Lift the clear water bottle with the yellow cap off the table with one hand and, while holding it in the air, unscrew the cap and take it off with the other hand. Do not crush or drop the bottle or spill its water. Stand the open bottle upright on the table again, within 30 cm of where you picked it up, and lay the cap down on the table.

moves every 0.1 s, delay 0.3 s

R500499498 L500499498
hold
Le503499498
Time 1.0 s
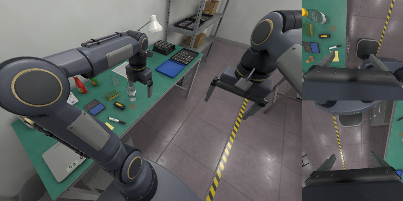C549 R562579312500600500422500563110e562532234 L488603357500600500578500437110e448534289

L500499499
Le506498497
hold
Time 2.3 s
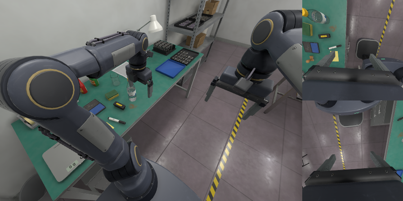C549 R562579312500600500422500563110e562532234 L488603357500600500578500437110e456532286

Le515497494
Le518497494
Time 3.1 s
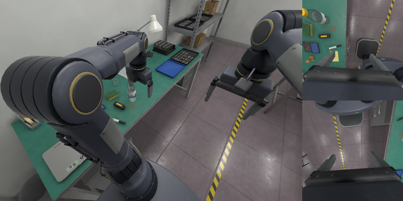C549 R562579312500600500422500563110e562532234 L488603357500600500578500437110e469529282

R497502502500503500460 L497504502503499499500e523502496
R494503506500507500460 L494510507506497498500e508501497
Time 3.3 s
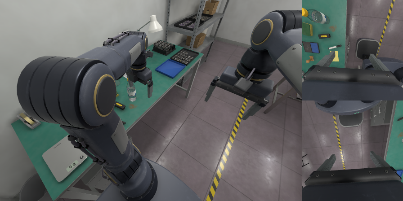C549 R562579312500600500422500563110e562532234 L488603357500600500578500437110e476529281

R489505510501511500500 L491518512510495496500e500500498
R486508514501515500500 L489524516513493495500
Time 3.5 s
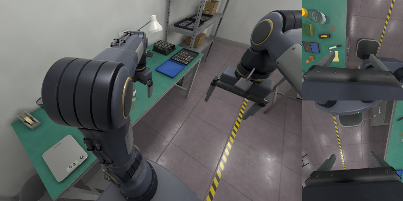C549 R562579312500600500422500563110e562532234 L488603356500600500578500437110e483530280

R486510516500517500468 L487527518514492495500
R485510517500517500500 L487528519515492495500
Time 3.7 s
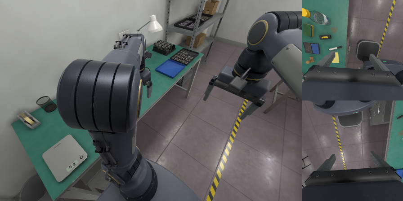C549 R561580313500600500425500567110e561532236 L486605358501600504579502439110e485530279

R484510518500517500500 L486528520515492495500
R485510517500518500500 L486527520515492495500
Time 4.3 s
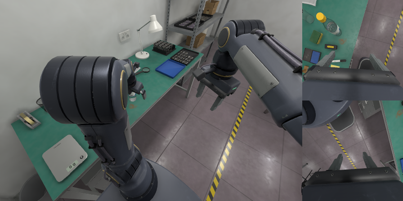C549 R551587325500600499456501590064e554535247 L478623371509593536589509455110e478529283

R485510517501518500500 L486527519516492495500
R485510516501517500500 L486526519516492495500e433526534
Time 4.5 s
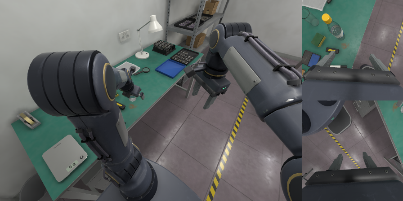C549 R548589329500600500468500595064e551536251 L475630376511587547592509462110e471530287

R484510517500518500500 L485526519515492495500e423539535
R485510517500518500500 L484526519515491495500e425551534
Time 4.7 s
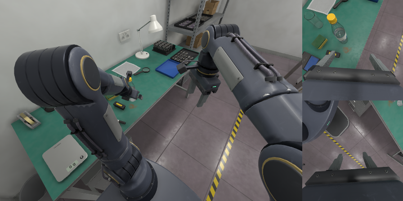C549 R545591333500600499482501598064e548539255 L472636380511581557594510469110e462531293

R486510516501517500500 L488523521516492495500e435559533
R486510516501517501500 L492521523516492495500e446565531
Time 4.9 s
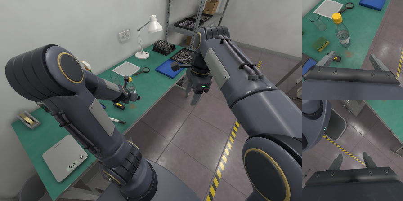C549 R541593337500600500495500600064e545541259 L469642385511573567596509475110e448537300

R485510517500518500500 L494518526515492495500e460563529
R485510517500518500500 L496514526513493495500e476553526
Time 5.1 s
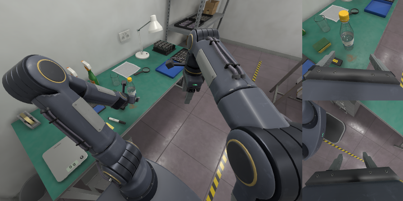C549 R538596341501600499509501600064e543544263 L466648389509565575598507483110e431548308

R487509515501517500500 L499509519510495497500
R488508514501515500500 L500505512507496498500
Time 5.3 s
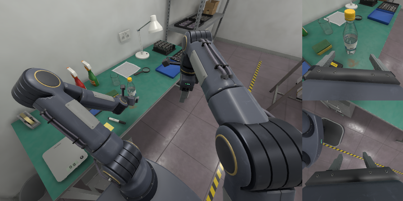C549 R535598345500600500522500598064e541547267 L464653394506555583599505489110e419562315

R490506510500512500500 L500502506
R493504506500508501500
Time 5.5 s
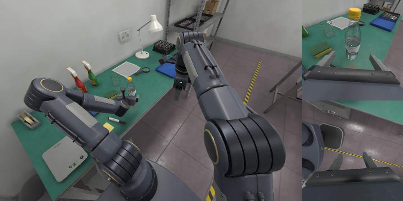C549 R531601349500600500535500594064e538552271 L463657400504547588600502495110e414573320

R497501502 L500499499501500500500
hold
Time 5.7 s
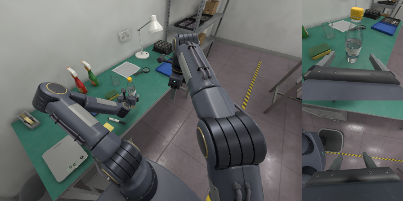C549 R529603352500600500546500589064e537555275 L463658404502542591600500498110e412580323

hold
hold
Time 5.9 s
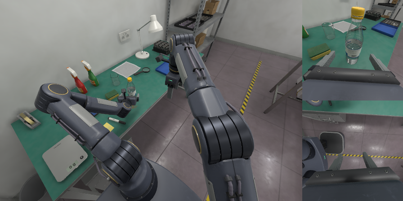C549 R527604354500600500552500585064e536558277 L463659404501541591600500499110e412581324

hold
L500498498
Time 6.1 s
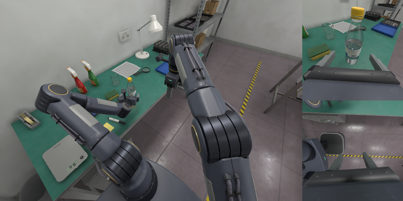C549 R527604355500600500553500585064e536558278 L463659404501540591600500499110e412581324

R501498497 L500497497
hold
hold
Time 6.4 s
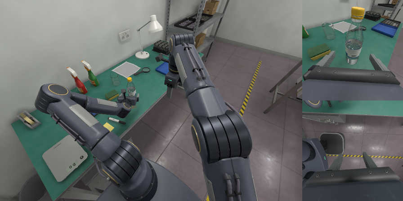C549 R527604355500600500552500585064e536558278 L463659404501540591600500499110e412581324

hold
L501502511
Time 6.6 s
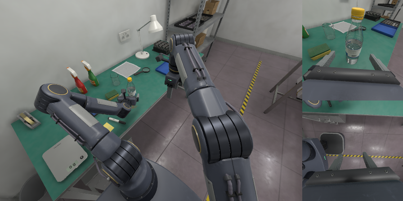C549 R527604354500600500552500585064e536558277 L463658404501540591600500498110e412581324

L502504523500500500476
L502505529
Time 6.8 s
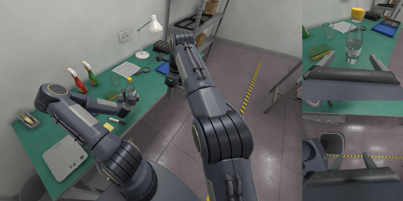C549 R527604354500600500552500585064e536558277 L463658404501540591600500498110e412581324

L502505529e505512514
L502502525e505510512
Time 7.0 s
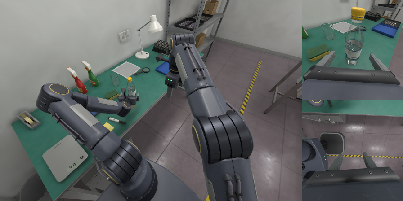C549 R527604354500600500552500585064e536558277 L463659408501540591600500499110e412581325

L501500519e505506509
L500498510e502504504
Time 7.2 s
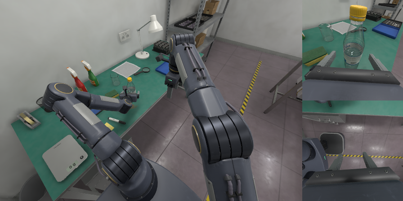C549 R527604354500600500552500585064e536558277 L463660414501541591600500499098e414583328

Le501501501
hold
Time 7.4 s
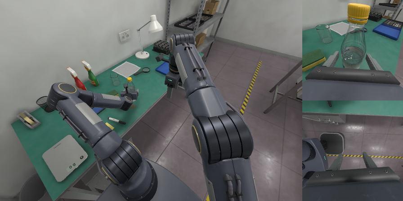C549 R527604354500600500552500585064e536558277 L464661420501541591600500498086e415586331

L501499498500500500469
hold
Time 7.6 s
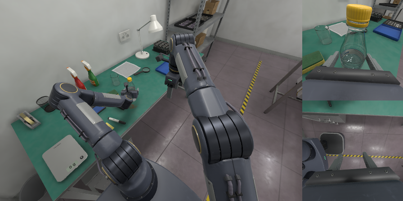C549 R527604354500600500552500585064e536558277 L464661422501541591600500499086e415586332

hold
hold
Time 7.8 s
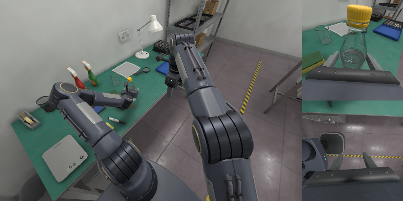C549 R527603354500600500552500585064e536558277 L464661422501541591600500499086e416586332

hold
hold
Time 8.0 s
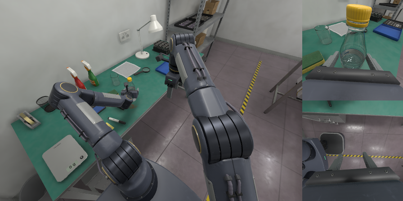C549 R527603354500600500552500585064e536558277 L464661422501541591600500499079e416586332

hold
hold
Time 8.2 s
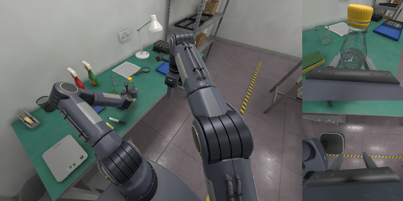C549 R527603354500600500552500585064e536558277 L464661422501541591600500499059e416586332

L504490495500503500497
L510479491500508500497
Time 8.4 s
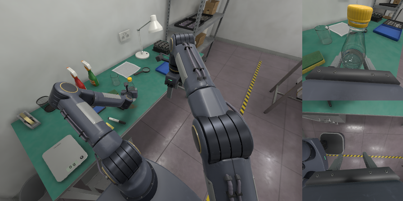C549 R527603354500600500552500585064e536558277 L464661422501541591600500499058e416586332

L517470485500512500500
L524467478500515500497e497474477
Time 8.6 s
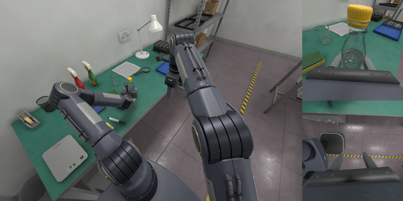C549 R527603354500600500552500585064e536558277 L464661421502541591600500498058e416586332

L531474472501517500497e495483479
L536483467501518500497e494491483
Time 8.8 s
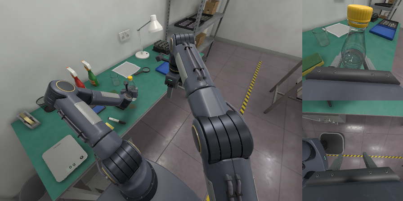C549 R527603354500600500552500585064e536558277 L467655419509541591600500491058e416582329

L537491465500517500497e494499488
L538495465500516500497e495502493
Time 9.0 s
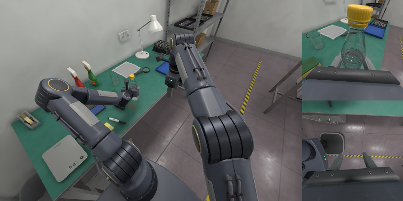C549 R527604354500600500552500585064e536558277 L473649414519541589598500479057e415575324

L539496464501516500497
L538496464501516500497
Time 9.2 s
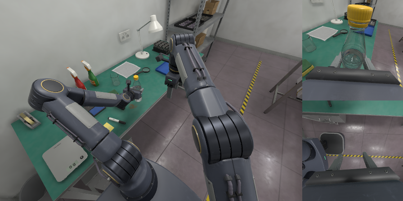C549 R527604354500600500552500585064e536558277 L481646406531541586594500466057e414573321

L539496462500517499497
L538497463500516499497
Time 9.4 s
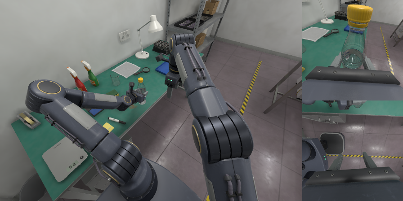C549 R527603354500600500552500585064e536558277 L489646399541541581589500455057e413572319

L538496463500516500497
L538496462500516500500
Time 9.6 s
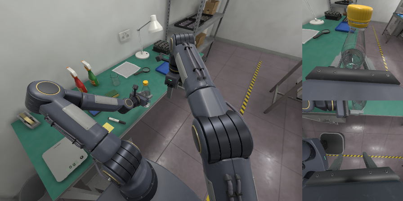C549 R527603354500600500552500585064e536558277 L498645391551541576583500444057e413573318

L538497462500516500497e504507511
L537497462500517500497
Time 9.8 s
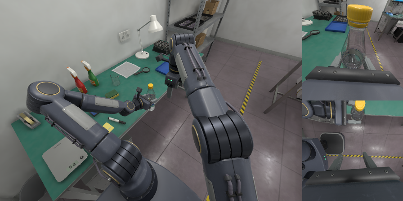C549 R527603354500600500552500585064e536558277 L506645383560541569575500434057e413574319

L534496465500516500500
L531496467500514500500
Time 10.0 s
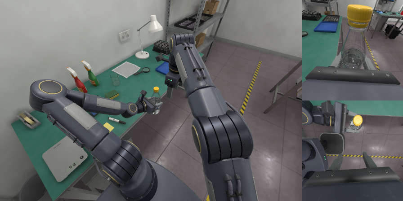C549 R527603354500600500552500585064e536558277 L515644374568541560566500425057e414574321

L524498474500510500497
L516498483500507500500
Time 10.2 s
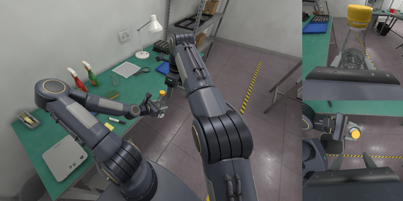C549 R527603354500600500552500585064e536558277 L522644367575541551557500418057e415575323

L507498492
L502498497
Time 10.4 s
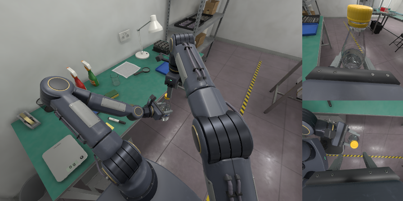C549 R527603354500600500552500585064e536558277 L529643360580541544548500412057e417575327

hold
L500499498501500500497
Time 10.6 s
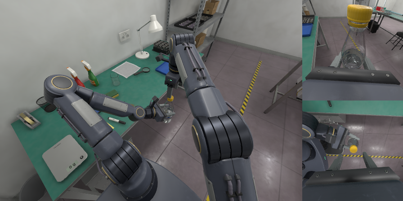C549 R527603354500600500552500585064e536558277 L531643357582541540544500410057e419575329

hold
L500499499
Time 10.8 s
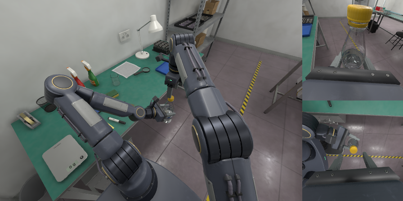C549 R527603354500600500552500585064e536558277 L532643357582541540544499410057e419575329

L500499499500500500497
hold
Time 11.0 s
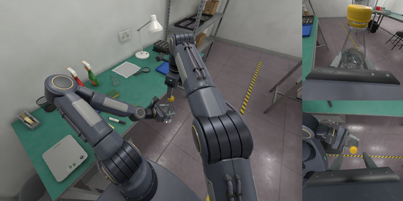C549 R527603354500600500552500585064e536558277 L532643357582541540544500410057e419575329

R500501498500502500482 L500498499
R500506499500506499500
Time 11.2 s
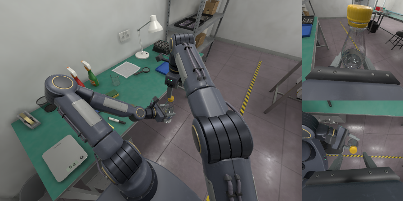C549 R527603354500600500552500585064e536558277 L532643357582541540544500410057e419575329

R501511499500510499500
R501514499500513500500
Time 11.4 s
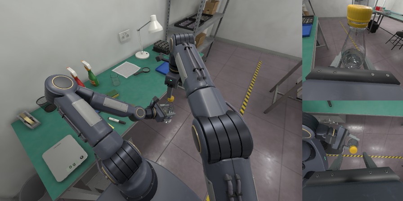C549 R527604354500600500553500585064e536558277 L532643357582541540544500410057e419575329

R501514499501512500500
R500514499501510500500
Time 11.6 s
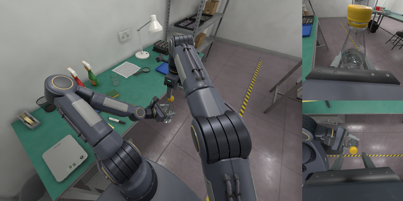C549 R527606355500600500558500582051e536558277 L532643357582541540544500410057e419575329

R500513499500507500500
R501514499
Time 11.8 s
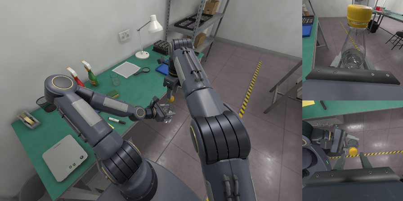C549 R527609355500600500566500575046e535558277 L532643357582541540544500410057e419575329

R501511499
R500504498501500500500
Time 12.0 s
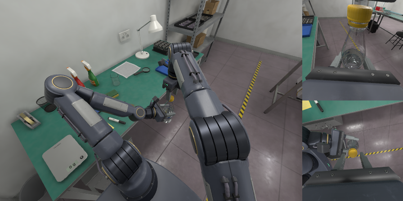C549 R527612355500600500570500571046e534558277 L532643357582541540544500410057e419575329

R500500498
L500499498500500500497
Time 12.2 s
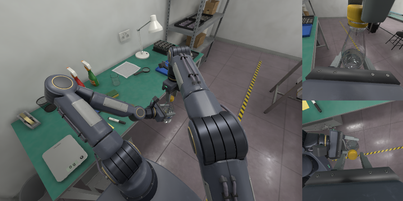C549 R527615355500600499572500570046e534558277 L532643357582541540544500410057e419575329

R501499499500500500478
hold
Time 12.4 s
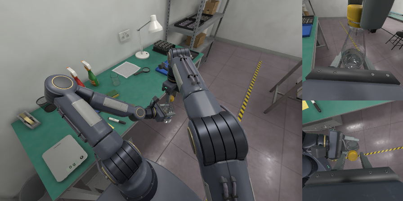C549 R527616355500600500572500570046e534558276 L532643357582541540544500410057e419575329

R500499498
hold
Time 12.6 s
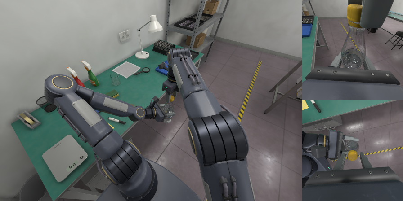C549 R527616355500600500572500570046e534558276 L532643357582541540544500410057e419575329

hold
hold
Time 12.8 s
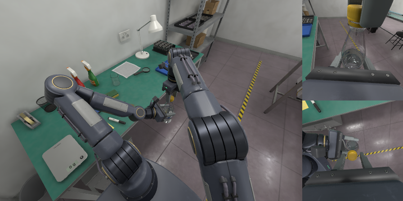C549 R527616355500600500572500570041e534558277 L532643357582541540544500410057e419575329

hold
hold
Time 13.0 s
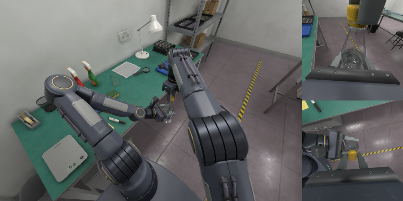C549 R527616355500600500572500570030e534558276 L532643357582541540544500410057e419575329

R500499498500491500490
R500499498500481500500
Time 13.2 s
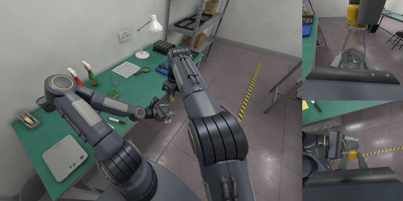C549 R527616355500600500572500570030e534558276 L532643357582541540544500410057e419575329

R501499498500468500500 L500498498500500500497
R500499498500457500500 L501499498500501500497
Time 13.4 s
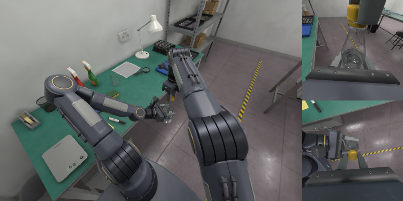C549 R527616355500600500571500571030e534558276 L532643357582541540544500410057e419575329

R500499498500451500500
R500499498500447500500 L501499499
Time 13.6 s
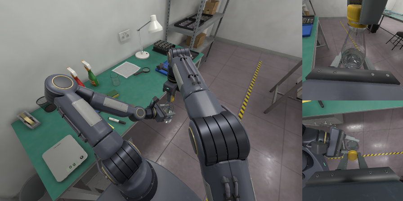C549 R527616355501600500558499582030e534558276 L531643357581541541545500411057e420575329

R499499498500447500500 L500498499500501500497
R500499498499447500500 L500498499500500500497
